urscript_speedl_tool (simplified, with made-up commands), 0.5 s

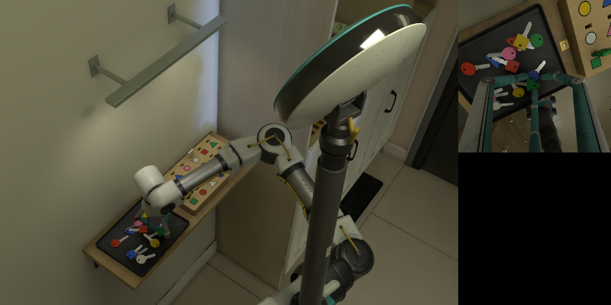R -178 1480 1000, 3 99 15, 100 -3 0, 34, tips 0 -24 199, 19 11 199, -21 12 200. Base. Camera 1514, 2 74 67, 100 -3 0

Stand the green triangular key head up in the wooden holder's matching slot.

speedl(in_tool([0.009, 0.010, -0.018, 0.00, 0.00, 0.00]), a=5)
rq_move(211)
set_thumb([0.000, 0.000, 0.000])
set_index([0.000, 0.000, 0.000])
set_middle([0.000, 0.000, 0.000])
set_base([0.000, 0.000, 0.000])
